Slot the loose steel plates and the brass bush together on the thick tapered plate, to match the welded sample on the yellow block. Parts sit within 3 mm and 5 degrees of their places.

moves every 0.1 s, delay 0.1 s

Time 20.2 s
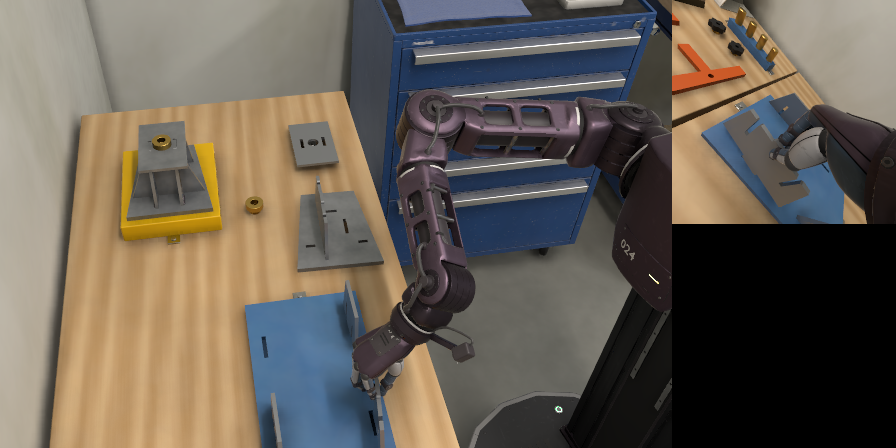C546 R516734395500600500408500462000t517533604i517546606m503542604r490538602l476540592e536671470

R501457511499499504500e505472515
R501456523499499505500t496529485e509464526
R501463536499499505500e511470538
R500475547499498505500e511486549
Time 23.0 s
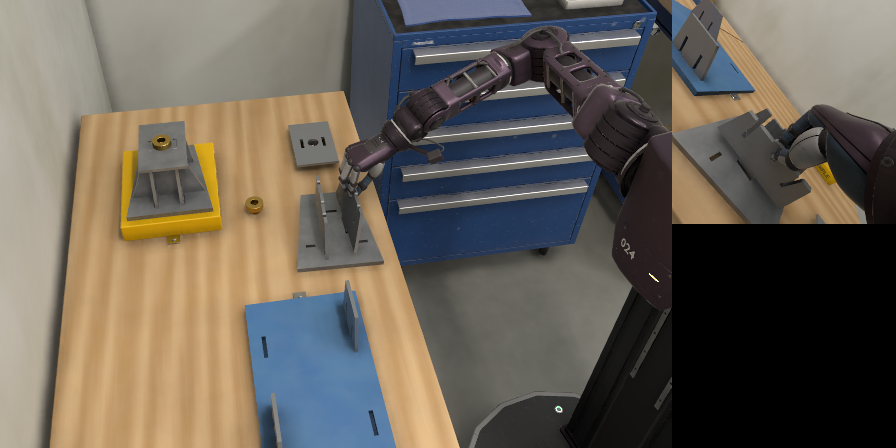C546 R509737504470595493416470455000t514533605i517546606m505543605r489540602l477540592e600690550

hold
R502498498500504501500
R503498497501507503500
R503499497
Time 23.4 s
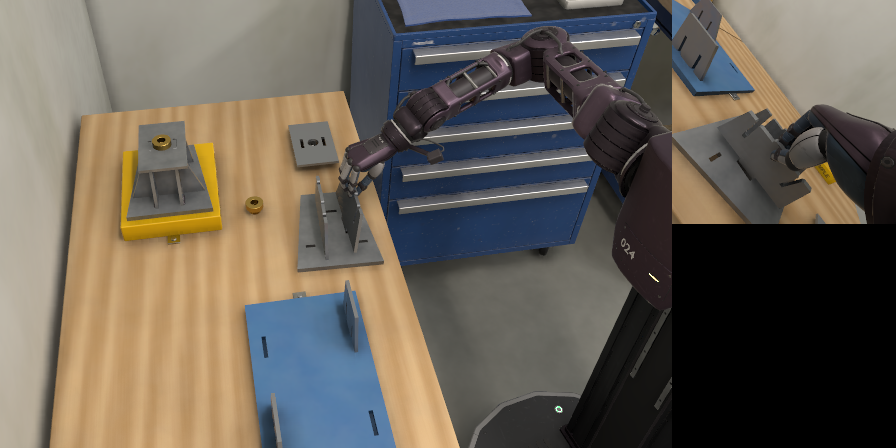C546 R510737504469595493415469457000t514533605i517546606m505543605r489540602l477540592e600691550

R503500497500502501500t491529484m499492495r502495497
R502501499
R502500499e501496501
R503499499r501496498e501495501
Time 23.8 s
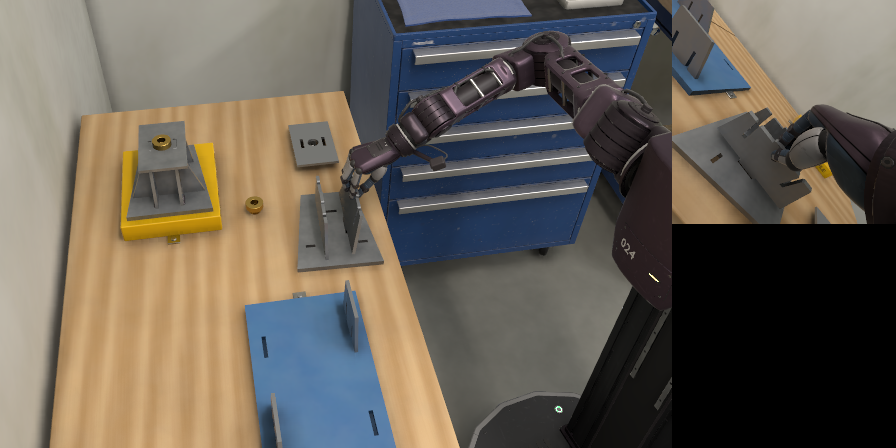C546 R510738503467594495414468461000t513532605i517546606m502543604r490540602l477540592e601693549

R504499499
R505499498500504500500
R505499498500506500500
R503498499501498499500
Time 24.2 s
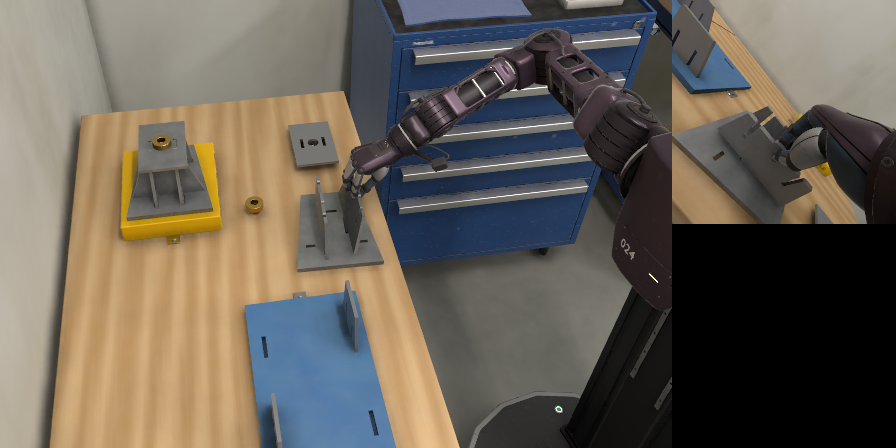C546 R511738504467594496413468463000t513532605i517546606m501543604r490541603l477540592e602692550

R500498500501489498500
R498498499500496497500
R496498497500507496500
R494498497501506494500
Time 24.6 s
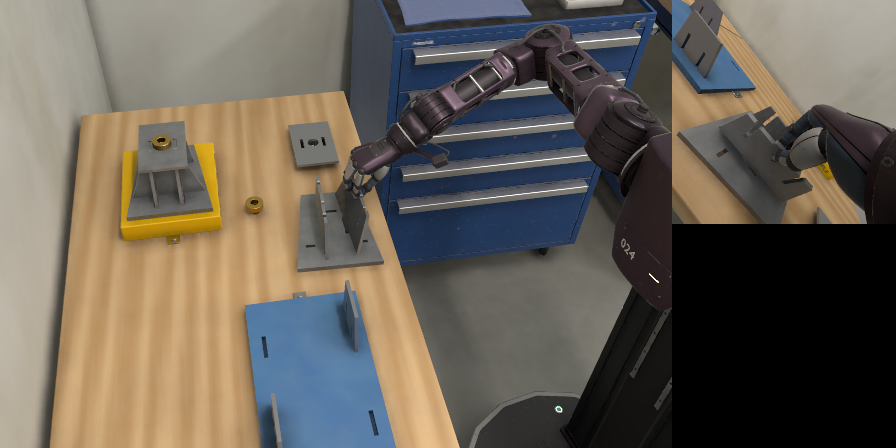C546 R511738504470595495413471460000t512532605i517546606m501543604r490541603l477540592e600690550

R491498498502499492500
R489499498502497491500
R489501497501498491500
R492502498501499493500
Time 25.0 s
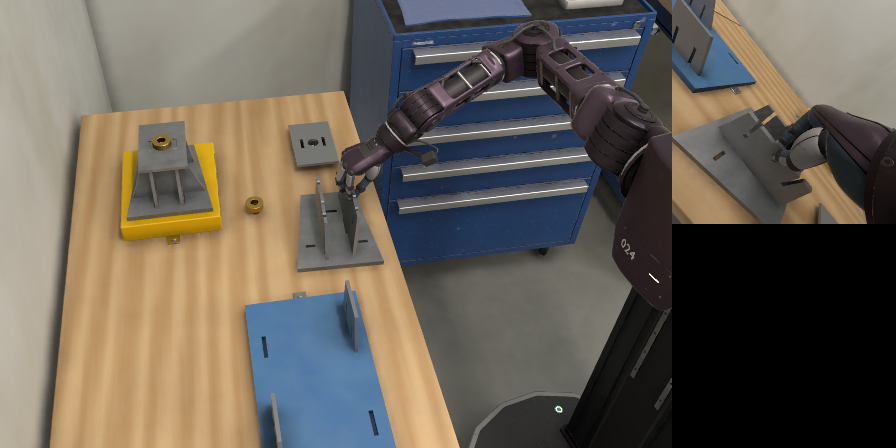C546 R508738503480598497410481461000t512532605i517546606m501543604r490540602l476540592e594687549

R496501498501500496500
hold
R501499499
hold
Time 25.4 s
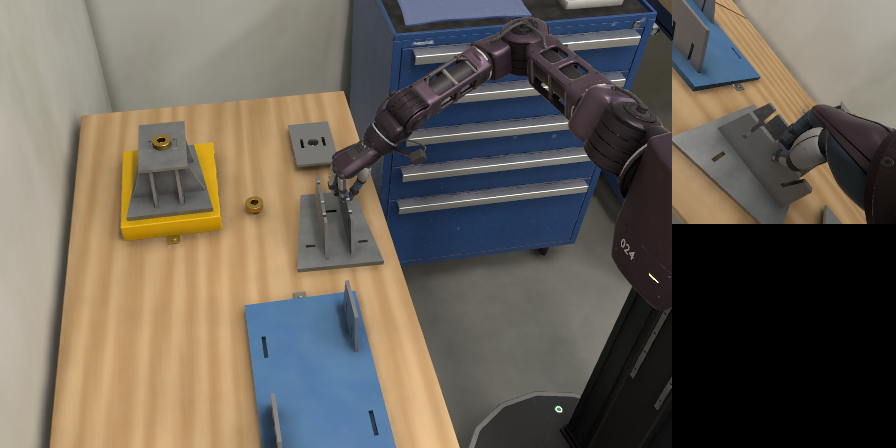C546 R506740503487599498409488460000t512532605i517546606m501543604r490540602l477540592e589685547

hold
R501500499t495515494i500489496m502495497r500498499
R501501499t499500500i500499500m500499500r500499500
Rt500498500i500502500m499502500r500502500l500502500
Rt499496500i499504500m499504500r500504500l500505500
Rt499491499i500511498m499510500r501515500l500512500
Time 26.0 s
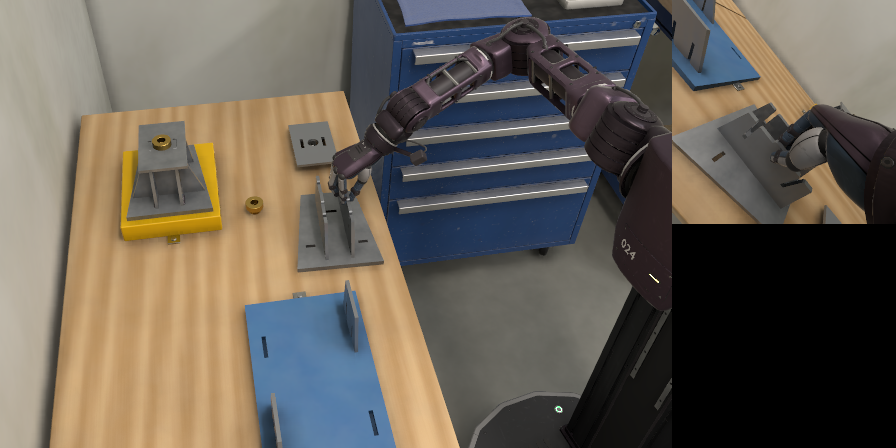C546 R506740503487599498409487460003t513530605i517547607m501544604r490541603l477541592e589685547

R500499500t499500500i500505500m501502501r500504499l499508500
R500491499t500494500i501509498m501508501r500509500l500512500
R501482499t500497500i501504499r500505500
R501477499m501505500r500505500l500507500
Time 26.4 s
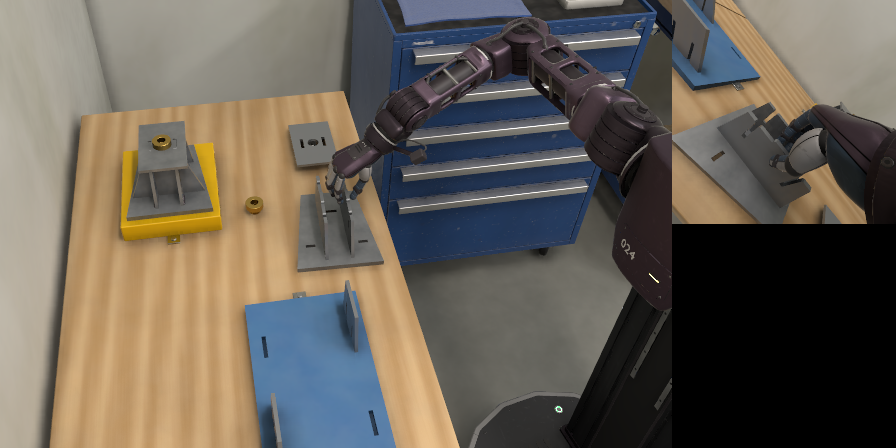C546 R506739503487599498409487460015t512525605i517554606m501551605r490549602l476552592e589685547

R500477499m501502500r500505500l501503500
R500485498m502501500
hold
hold
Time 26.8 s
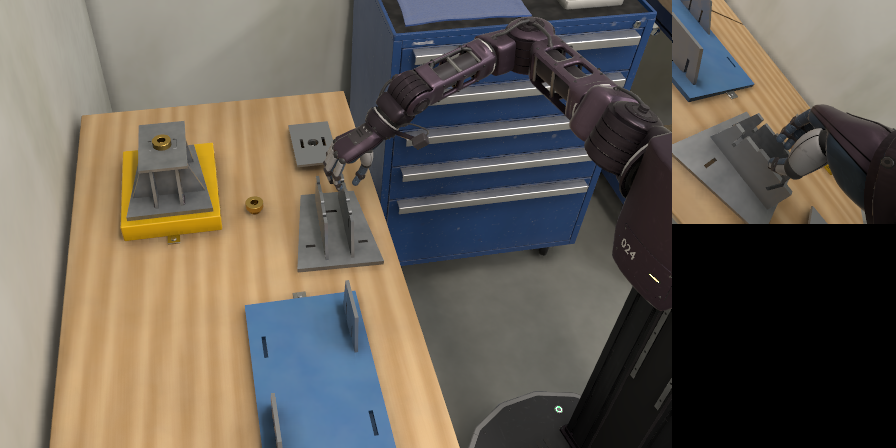C546 R506730503487599498409487460022t513522605i518557605m503556605r490557602l477559592e590685548

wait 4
R499500499
hold
hold
R501499499
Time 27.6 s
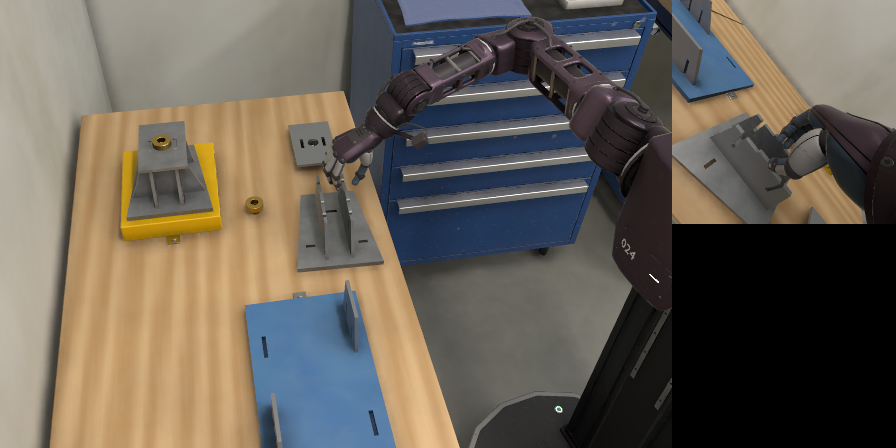C546 R506730503487599498409487460022t513522605i518557605m504557605r490557602l477559592e590685548

hold
Rt500496500i500504501m500502500r500499499
Rt500487501i501515502m500510501r500489494l501495498
Rt500476501i502525501m501522502r501479480l504482490
Rt500473498i502525498m501527500r502478463l506475474
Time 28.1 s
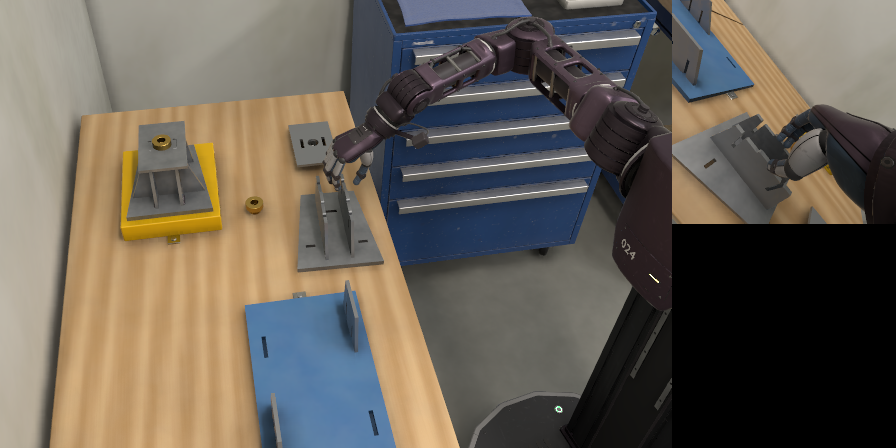C546 R506730503487599498409487460032t513517605i518563607m504560606r490554600l477557592e590685548

Rt500480497i501516496m501522498r501489464l503482466
Rm501512498r501497479l501492472
Rr500501491l500500485
hold
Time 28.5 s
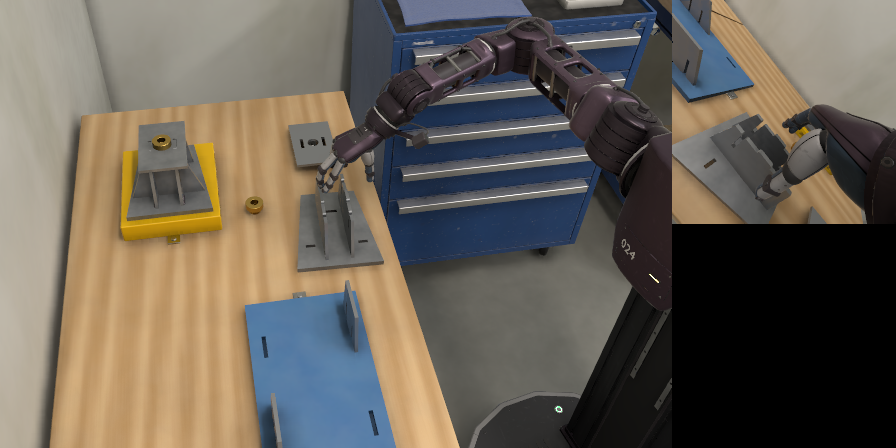C546 R506730503487599498409487460081t512490603i520586605m505588605r491533560l482532557e590685548

R500500497t500505501i500497500m500494500r500501497l500501497
R497500486500501500500t500512501i500490500m500488500
R494500472500502499500t500515501m500488500
R490499458500502498500t500512500m500488500
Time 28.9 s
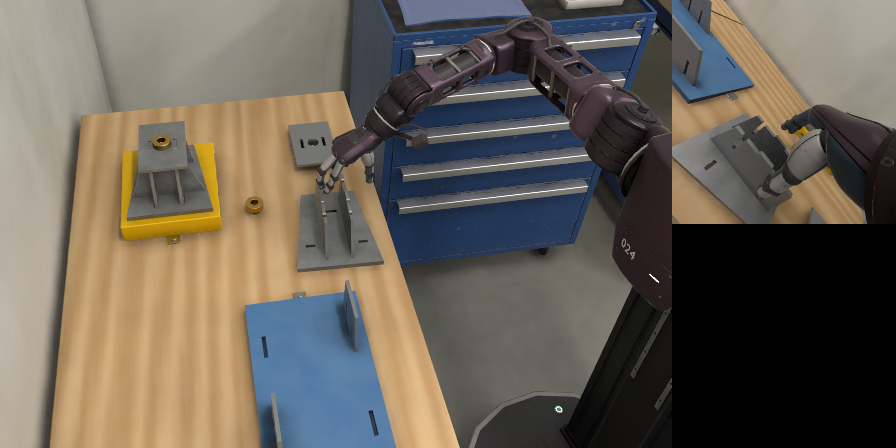C546 R506730501487599498409487461074t513495604i519580607m505583605r492534556l482533550e588684547

R488499449500503498500t500512500i501493499m500488500
R487500444500503499500t500513500i500490500m500488500
R487500444500503499500t500512500i500489500m500488500
R487499444500503498500t500510500i500488500m500489500e454481465
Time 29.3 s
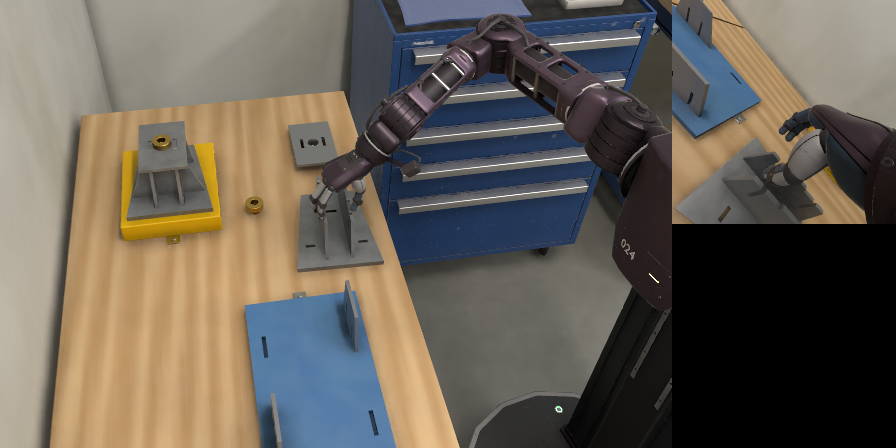C546 R501730482489599499407490464045t512511605i520569606m505567605r492534555l482533550e573680540

R488499445500503498500t500503500i500494500m500495500
R487498445500503499500t500503500i500494500m500496500
R488500445500503498500t500502499i500497499m500498499
R488499445500503499500t501513497i499493498m500493498r500500498l501500499
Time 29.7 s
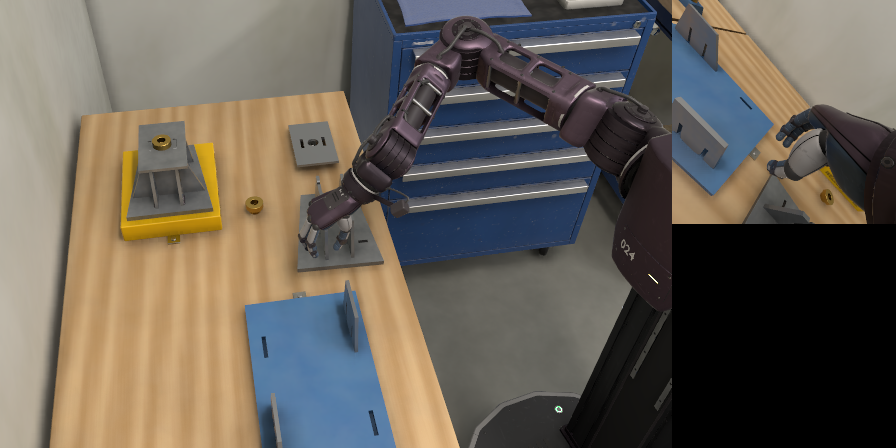C546 R495730456492600499405493469025t512520605i520558606m505557605r492534555l482533550e550672519

R488499444500503499500t500504499i500497499m500498499r500500499l501500500
R488499444500503499500t501511497i500494499m500495498r500500498l500500499
R488499445500503499500t500495501i501503501m500503501r500500501l500500501e479496447
R488499445500503499500e483497445
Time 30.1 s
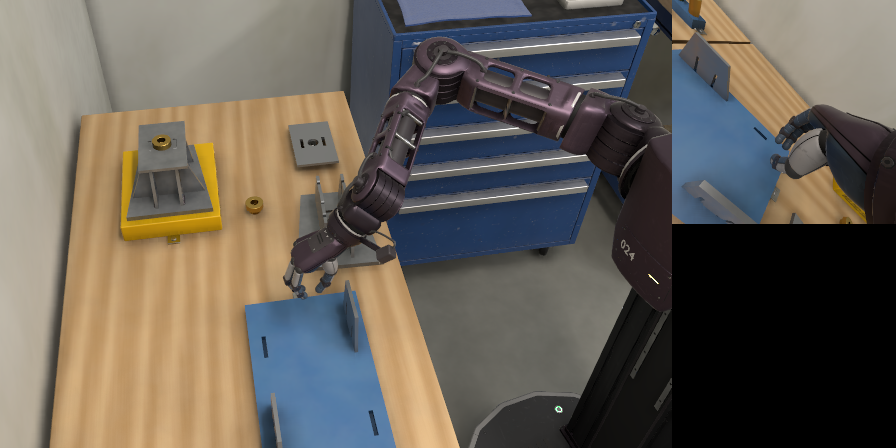C546 R490730435495600500404495473012t513528603i520553604m505553604r492534554l482533549e541671503

R488499445500503499500i500504501e487500443
R488499445500504499500
R488499446500504499500
R488499445499503499500t500499501
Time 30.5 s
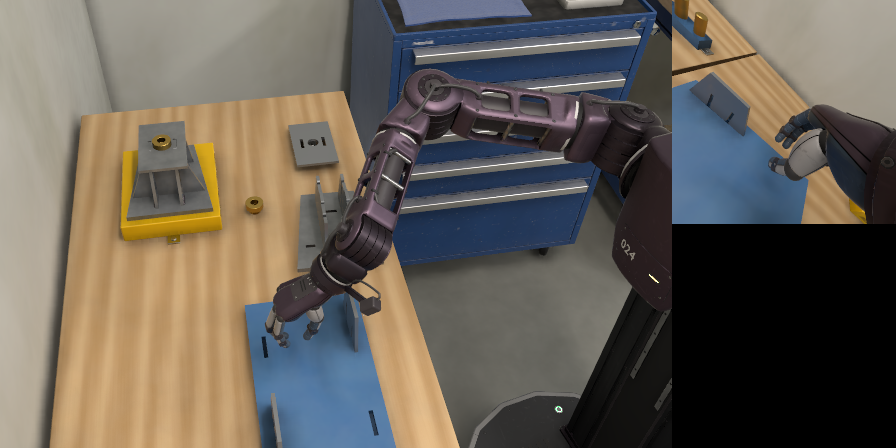C546 R485730412498600500403498478021t513523604i520556605m505556605r492534555l482533550e536671479

R488500447499503499500
R490503455
R493505465500501500500
R496504481
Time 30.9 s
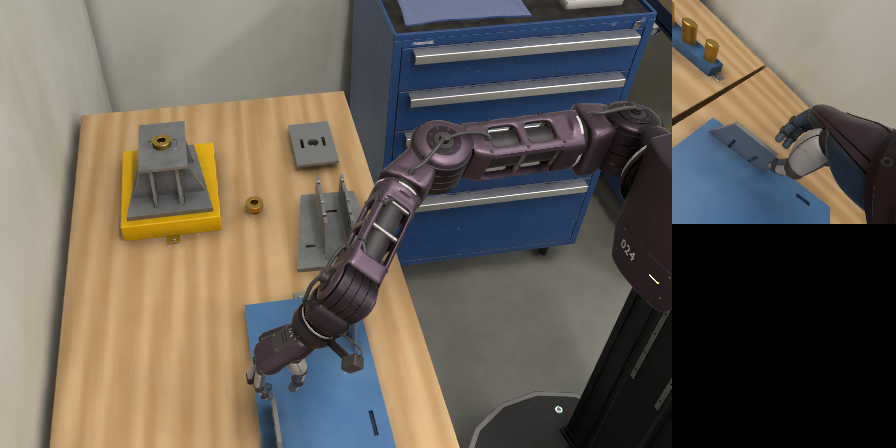C546 R481731390500600500402500482022t513522605i520556605m505556605r492534555l482533550e538677453

R498501494
hold
hold
R501500500
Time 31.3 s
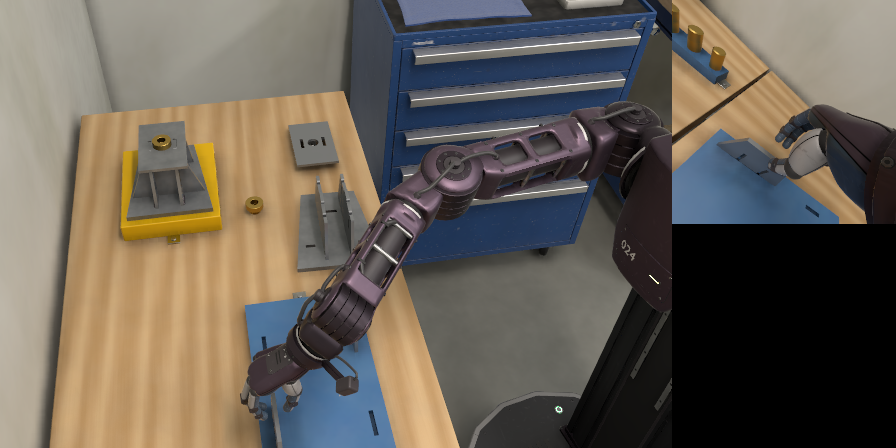C546 R479732386500600500402500482022t513522605i520556605m505556605r492534555l482533550e540679446

hold
R502504500
R502512500
R502517500t500506500i500495500m500496500
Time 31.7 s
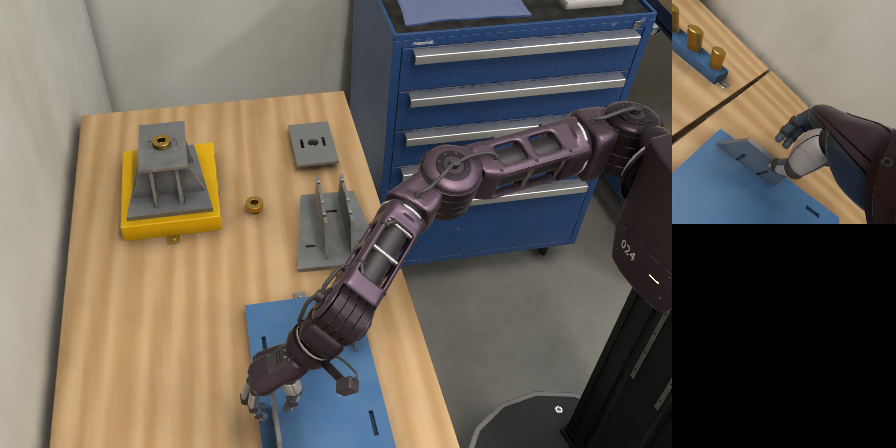C546 R479733386500600500402500482022t513522605i520556605m505556605r492534555l482533550e540679446

R501517499
R501513499t500506500i500495500m500495500
R502509500t500506500i500495500m500495500e500503497
R502505500t500505500i500495500m500495500
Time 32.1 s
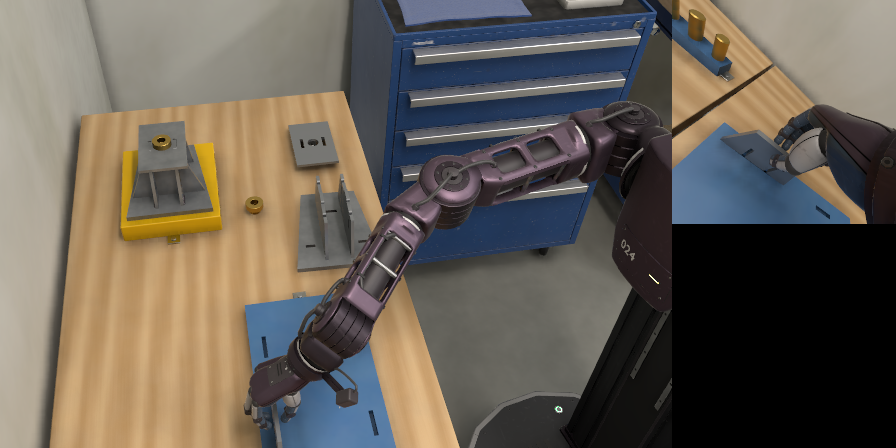C546 R479740385500600500402500482012t513527605i520552605m505552605r492534555l482533550e541684445

Rt500506500i500495500m500495500
Rt500506500i500494500m500495500
Rt500505498i500498499m500499499
R501500500t501513495i499495497m500496497r500500499l500500498
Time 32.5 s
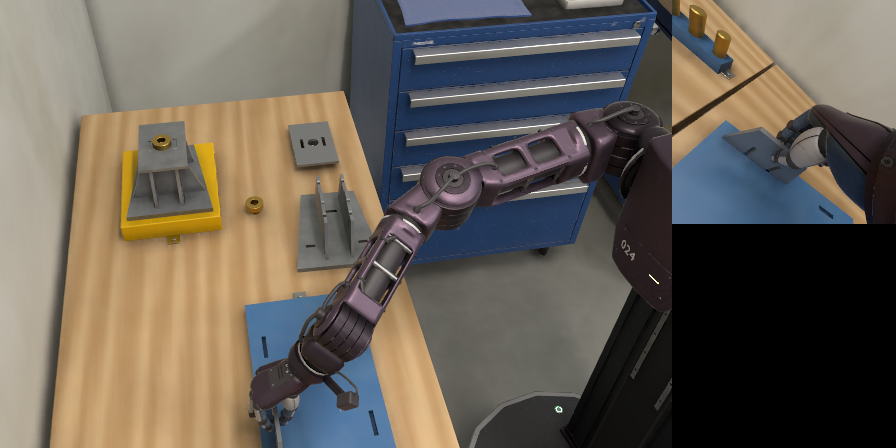C546 R480741386500600500402500482003t513531606i520547606m505547606r492534555l482533550e541684445

Rt502520491i498492496m499492496r500500497
Rt502521490i497489495m499491495
Rm499490495r500500498l501500498
R501497500t502520491r500500498
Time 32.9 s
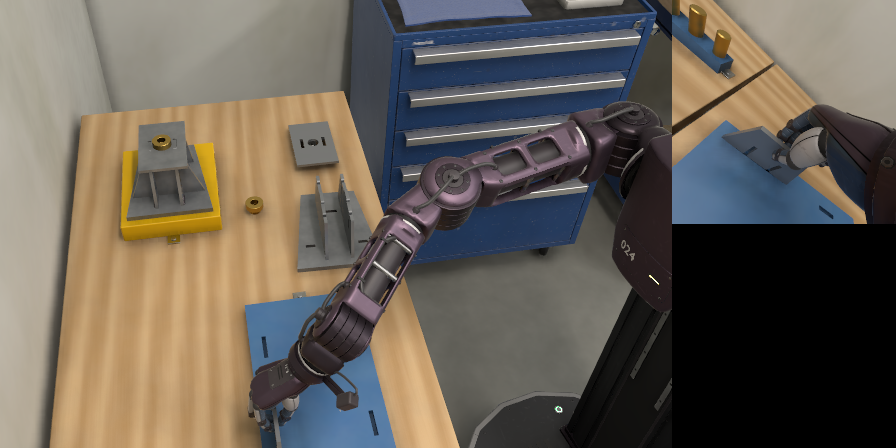C546 R480741386500600500402500482001t513534604i520547605m505547605r492534553l482533548e541684445

R501493500r500500498l501500498
R501487500
R502481500500500501500r500500498l500500498
R502483500
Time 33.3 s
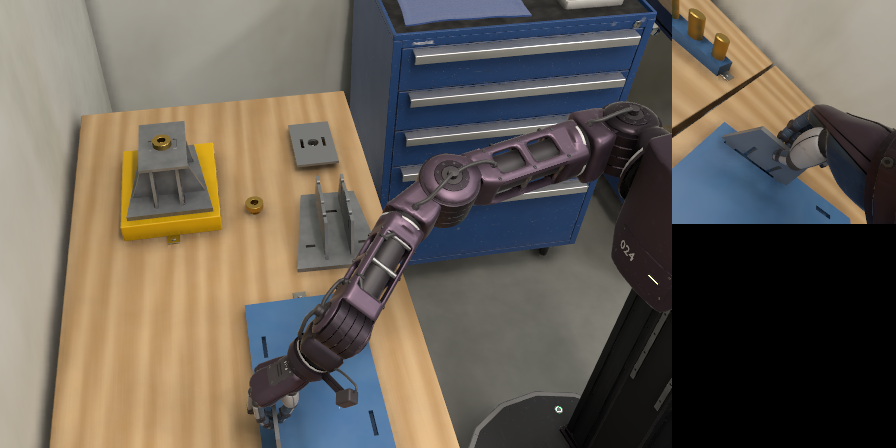C546 R479738386500600500402500482001t512534604i519547605m504547605r492534551l483533546e541683446

R502489500
R501495499r500501498l500501498
hold
hold
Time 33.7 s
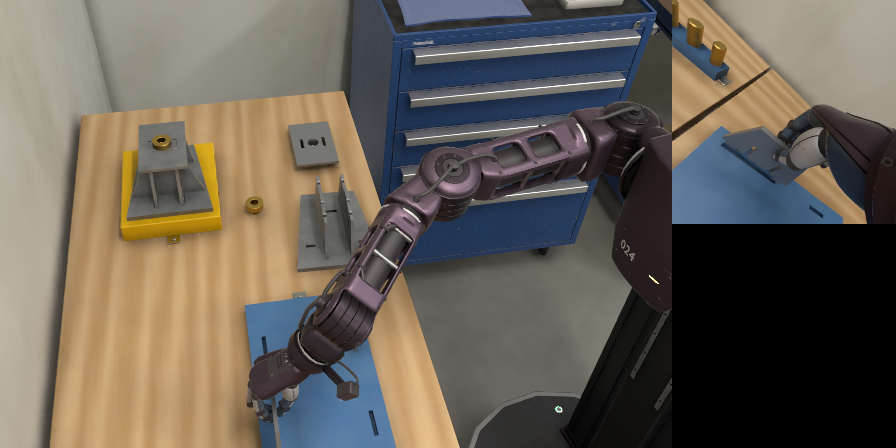C546 R479735386500600500402500482001t512534604i519547605m504547605r492534549l482534544e540680446

R504491508500499500500
R506485518500496500500r499501499l500501499
R508482530500490500500
R510483538500485500500e491481555
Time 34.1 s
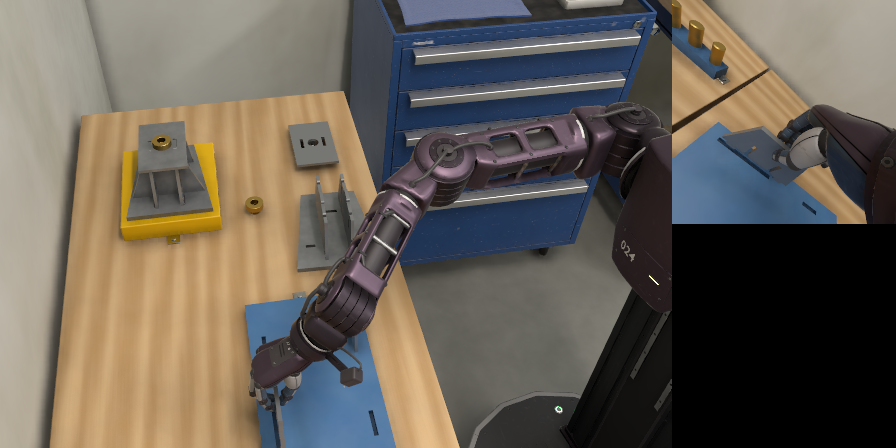C546 R481731392499600500403499475001t512534604i519547605m504547605r491535547l482535543e537676457

R511484544500482500500
R512485546500481500500
R512486546500480500500
R512486545500480500500
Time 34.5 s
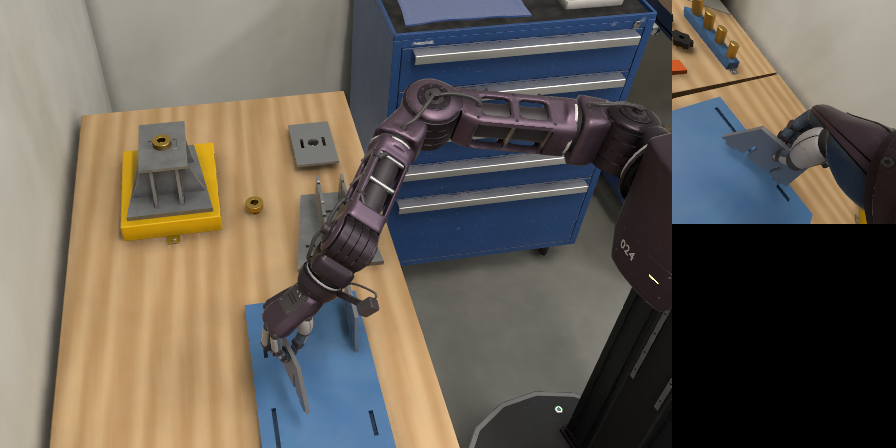C546 R484726408499600500411499454001t512534604i519547605m504547605r491535547l482535543e536672476

R512486545500480500500
R512486545500480500500
R512485545500480500500e517499546
R512486546500480500500e519501543
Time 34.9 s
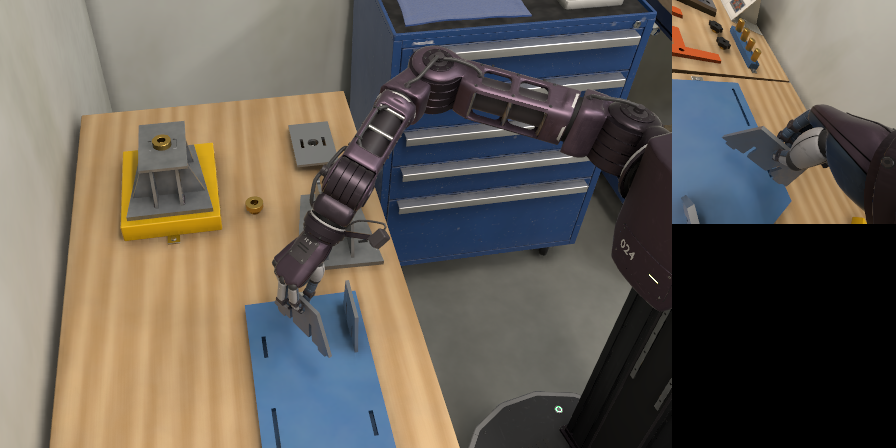C546 R488721427498600499428498431001t512534604i519547605m504547605r491535547l482535543e540671499

R512486545500480500500e519504538
R512486546500480500500e519506534
R512486545500480500500e519506530
R512486546500480500500e518506526
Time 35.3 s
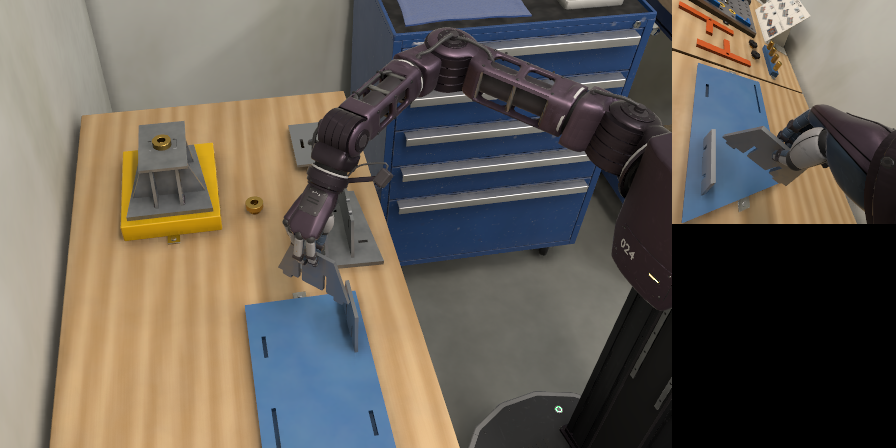C546 R493716447498600499450498413001t512534604i519547605m504547605r491535547l482535543e548672515

R512486545500480500500e517504522
R512486545500480500500e515502518
R512486545500480500500e515501516
R512487545500480500500
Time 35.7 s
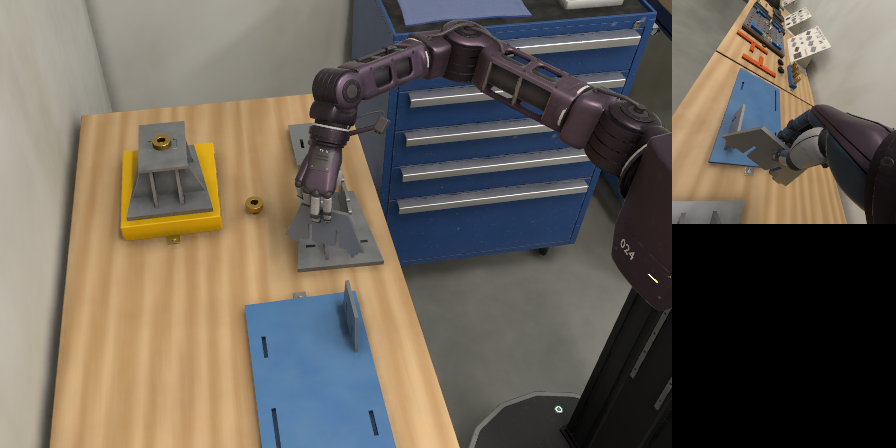C546 R497712466498600498476497403001t512534604i519547605m504547605r491535547l482535543e555674525

R511491542500482500500
R510495539500483500500e508499507
R509504535500484500500e505491504
R508516530501484500500e503486501
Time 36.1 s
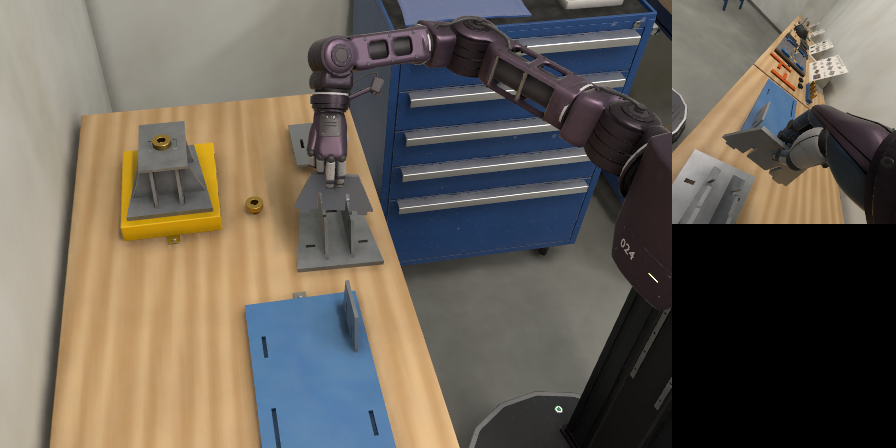C546 R501709483498600497501497400001t512534604i519547605m504547605r491535547l482535543e559674530

R506523522501488500500e503490500
R504523512e500499500
R502516504e500502500
R502507500500500500500
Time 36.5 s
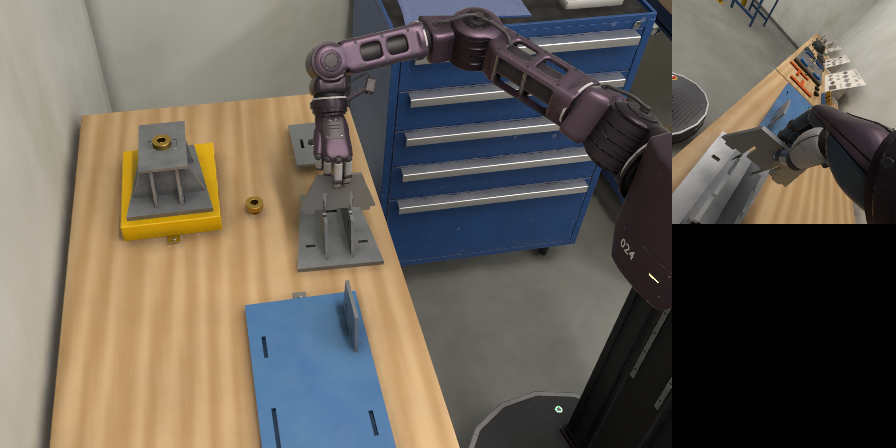C546 R502719491499600497515497401001t512534604i519547605m504547605r491535547l482535543e560671530

hold
hold
hold
hold
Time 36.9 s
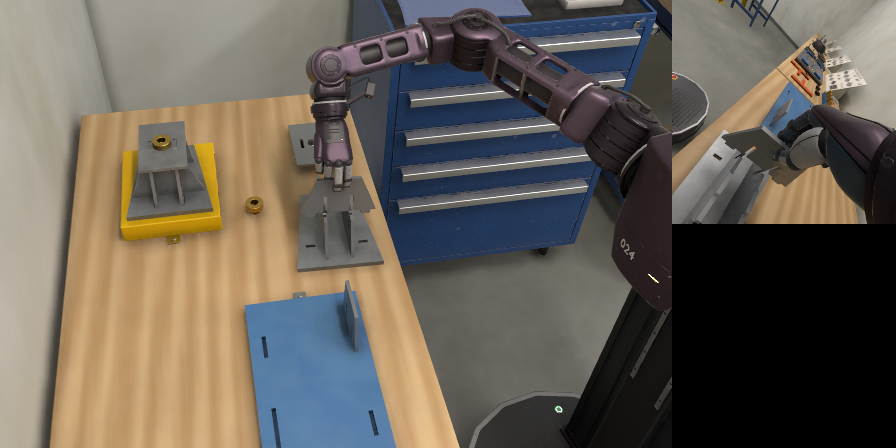C546 R502720491499600497515497401001t512534604i519547605m504547605r491535547l482535543e561672530

hold
R502497500
hold
hold
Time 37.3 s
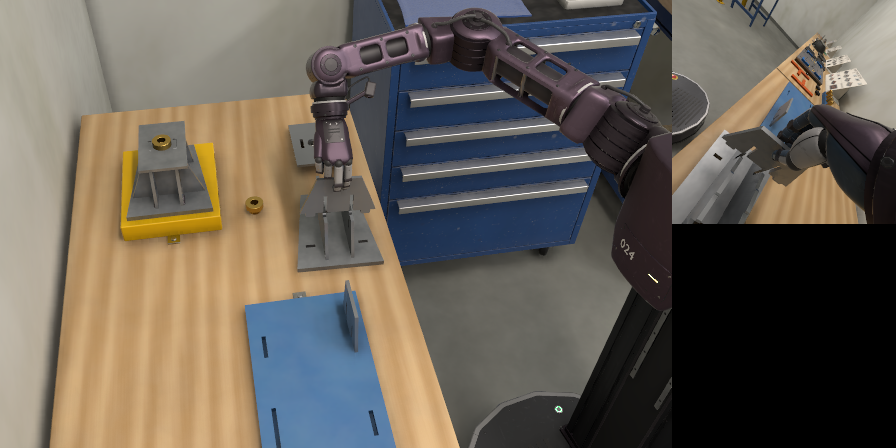C546 R502720491499600497515497401001t512534604i519547605m504547605r491535547l482535543e561672530

hold
R501504499
R500511499499499500500t502519492i498488496r500501500
R500518499
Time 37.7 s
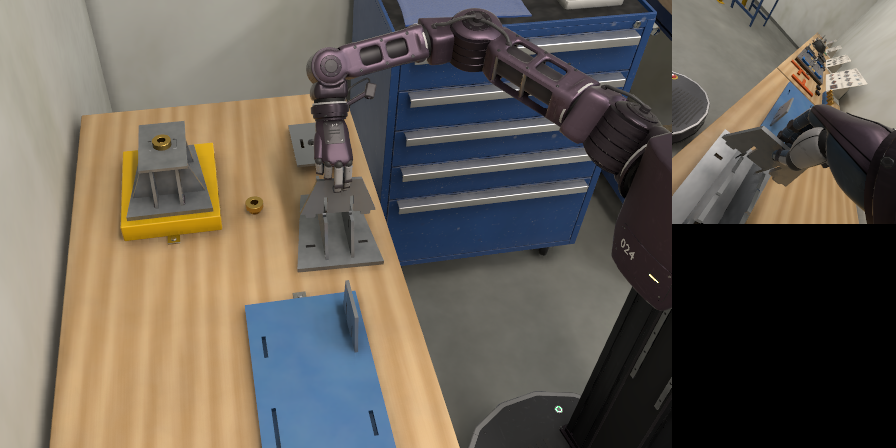C546 R503722491499600497515497401001t512534604i519547605m504547605r491535547l482535543e561672530

R501520499
R502518499500500500500
R502514499
R501511499
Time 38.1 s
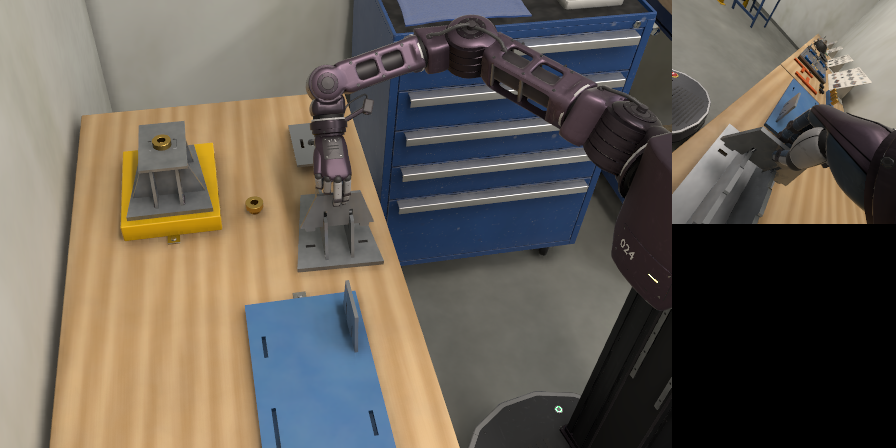C546 R502730491499600496516496401001t512533604i520546606m504547605r491536547l482535543e559675530

R501509499
R501504499
hold
hold
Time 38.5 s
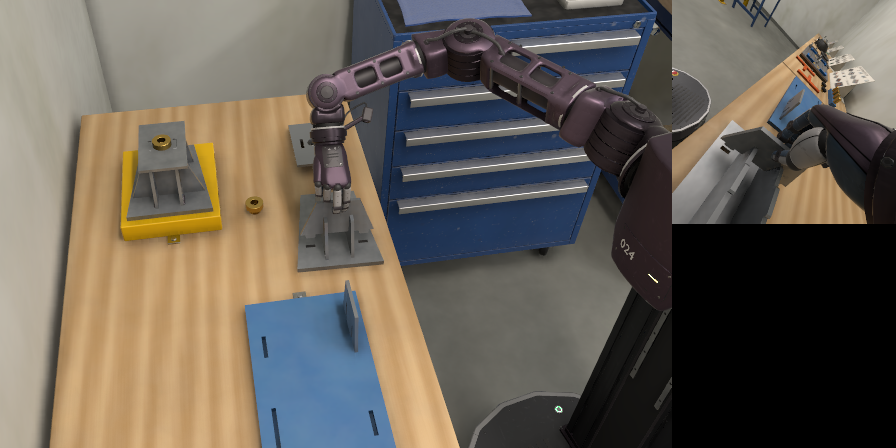C546 R502734491499600496516496401001t512533604i520546606m504547605r491536547l482535543e559676529

R502505499
R502512499500501500500
R501513499
R501510499
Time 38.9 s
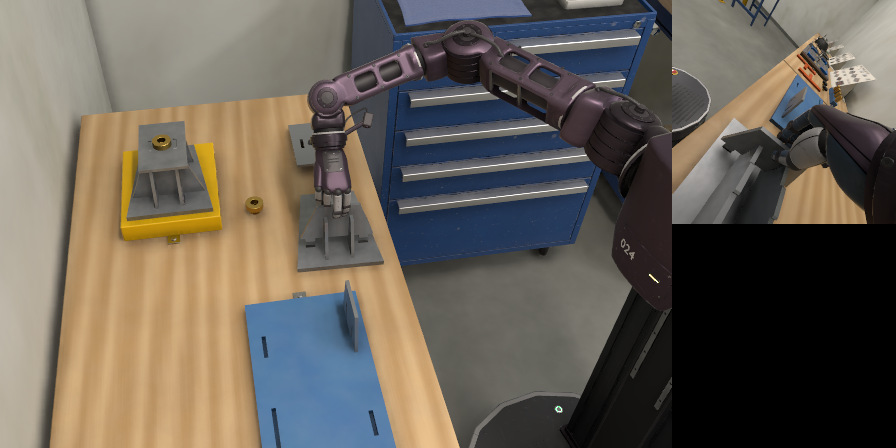C546 R502737491500600496515496401001t512533605i520546606m504546605r491536547l482535543e559677529

R501508499
R502506499
R502504499
R502504499
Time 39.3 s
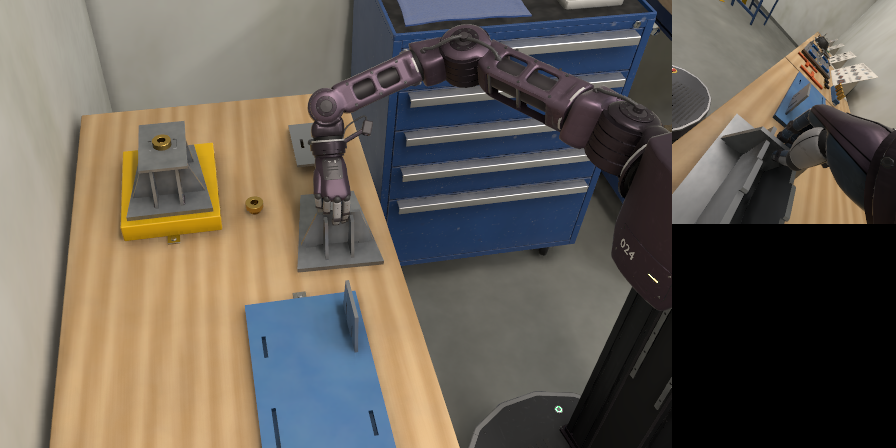C546 R502741491499600496515496401001t512533605i520546606m504546605r491536547l482535543e558679529

R501502499
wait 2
Ri498489495
R502500499t501510497i499495498m500496498
R502501499t500499500i500501500m500501500
Rt500498500i500503500m500503500
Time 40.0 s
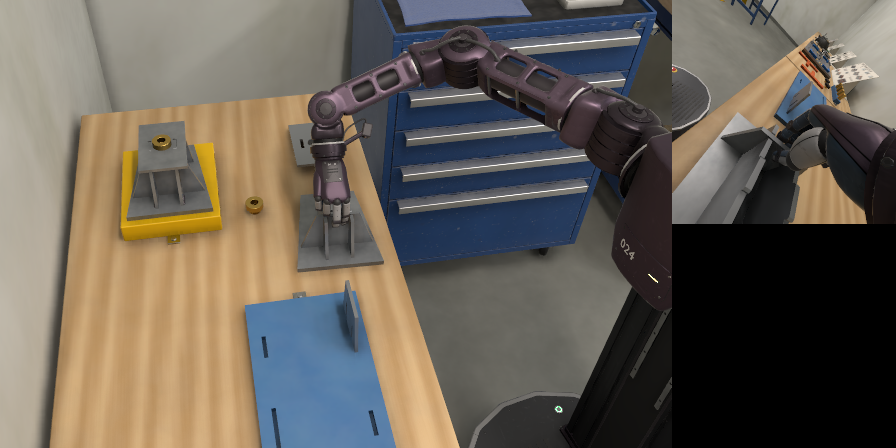C546 R502742491499600496515496401001t512532605i520546605m504546605r491536547l482535543e558679528

Rt500496500i500505500m500504500
Rt501491499i500509499m500509500r500499502l500499502
R501497500t501497499i500503500m500502500r500498503l500499503
R501486500t500494499i500505500m501505500r500499505l500499502
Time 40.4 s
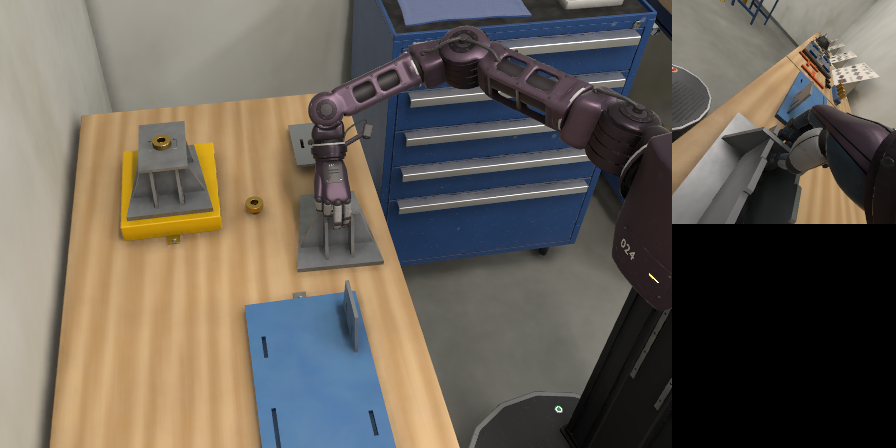C546 R503743491499600496515496401012t512527605i520551605m504552605r491536548l482535543e558679528

R501473499t500497500r500499504l501499504
R501465499r500500502
R501466499r500500502l500500503
R501478499
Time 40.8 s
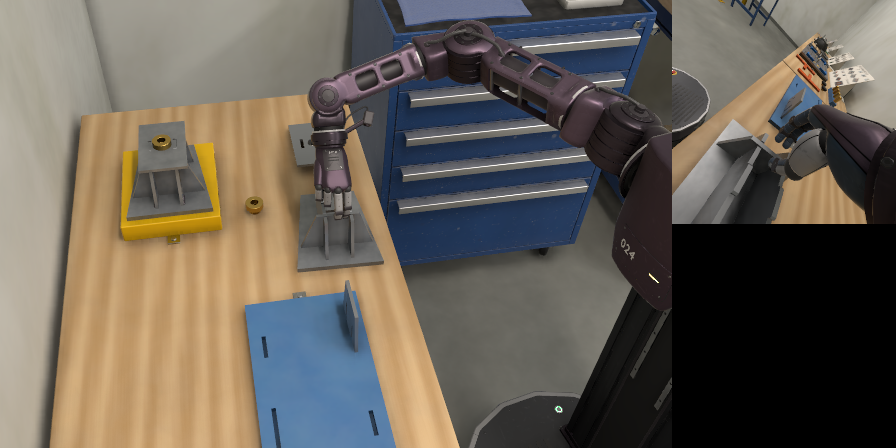C546 R503734491499600496515496401021t512522604i520556605m505556605r491534553l482533547e559677530

Rr500500502l500500501
hold
hold
Rr500500501l500500501
R501499499 B500499500
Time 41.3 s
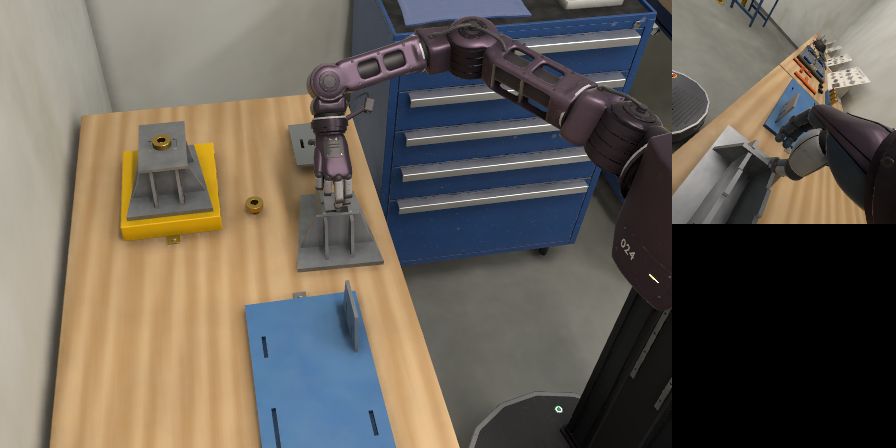C546 R503728491499600496515496401022t512522604i520556605m505556605r491534555l482533549e560676530

B499492500
B497480500
B494467501
R500501504 B492458501
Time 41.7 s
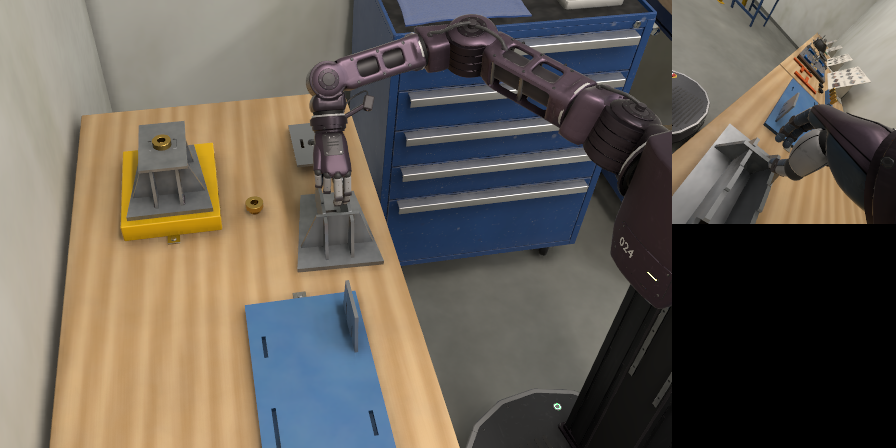C546 R502728493499600497515497401022t512522604i520556605m505556605r491534555l482533550e559676534

B492454500
B492454500
B493461500
B495471501
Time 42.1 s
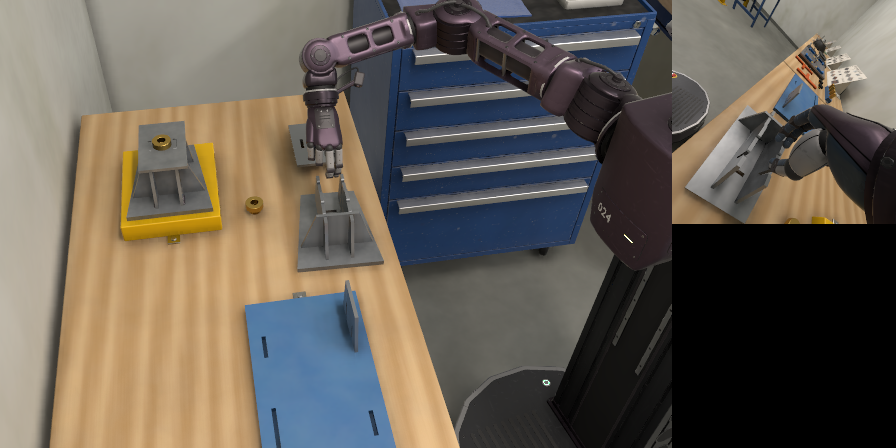C546 R498728514499600496515496401022t512522604i520556605m505556605r491534555l482533550e555676552

B498485500
hold
hold
hold
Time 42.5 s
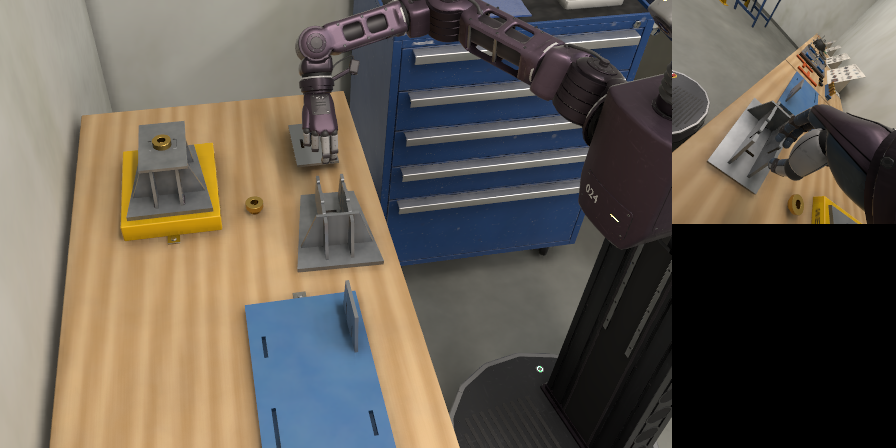C546 R497728520499600496515496401022t512522604i520556605m505556605r491534555l482533550e554675560

hold
hold
hold
hold
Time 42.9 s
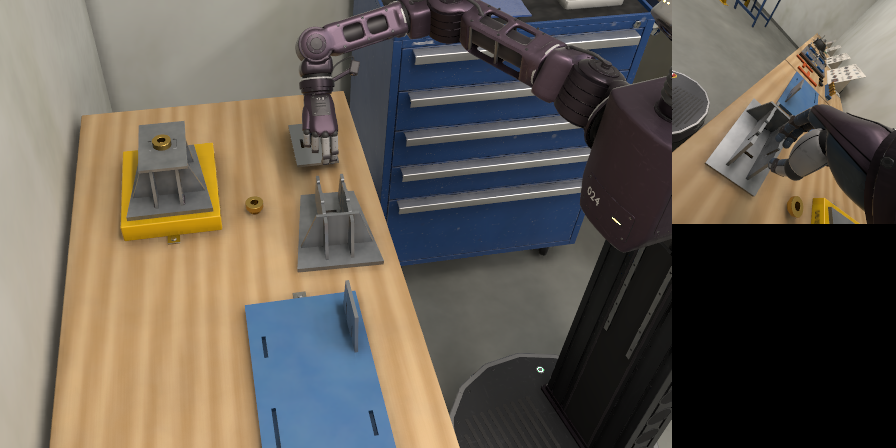C546 R497728521499600496515496401022t512522604i520556605m505556605r491534555l482533550e554676560

hold
hold
R501499500e500504500
Re500507500
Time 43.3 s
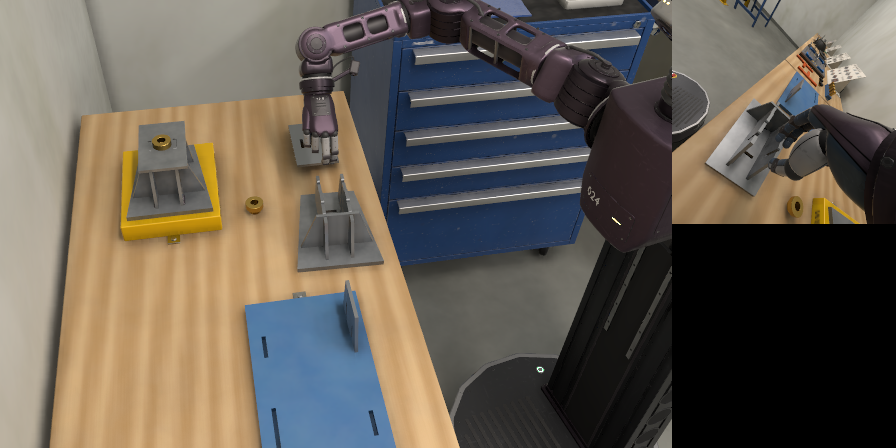C546 R497728520499600496515496401022t512522604i520556605m505556605r491534555l482533550e554676560

R501498499e501511501
Re501512500
Re501514500
Re500512499
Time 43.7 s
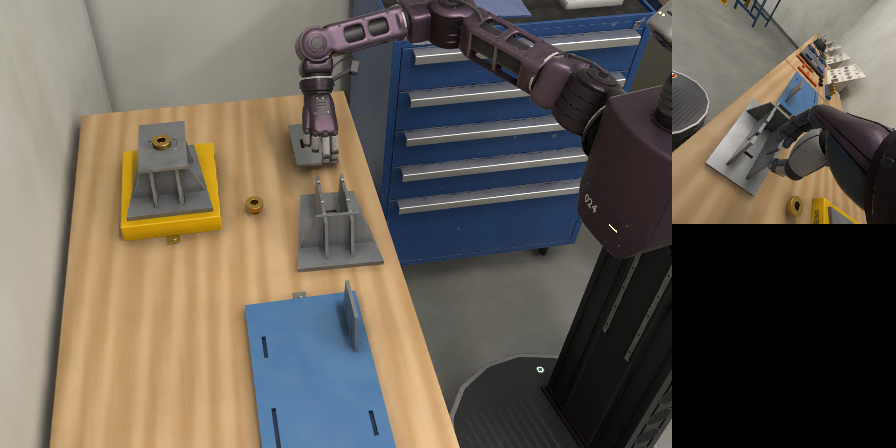C546 R497728521499600496515496401022t512522604i520556605m505556605r491534555l482533550e554679560

Re500506498
R501499499
R501500499e500500498
R501501499
